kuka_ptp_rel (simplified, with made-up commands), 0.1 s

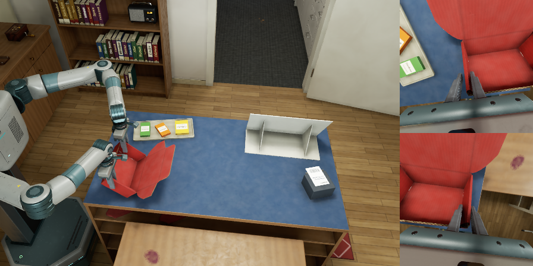R joints 96 23 -100 98 -86 81 -105, 602 -66 106, 0 0 -100, -1 -100 0, 24. L joints 90 36 -92 104 -91 87 -112, 600 168 105, 0 0 -100, 0 -100 0, 24. Torso joints 725. Base. Camera 1117 -955 1429, -7 69 -72, 99 11 1

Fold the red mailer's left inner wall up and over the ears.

R: GRIP(23.6)
L: PTP_REL {A1 0.04, A2 -0.01, A3 -0.06, A4 -0.02, A5 0.03, A6 -0.04, A7 -0.02}
L: GRIP(23.8)
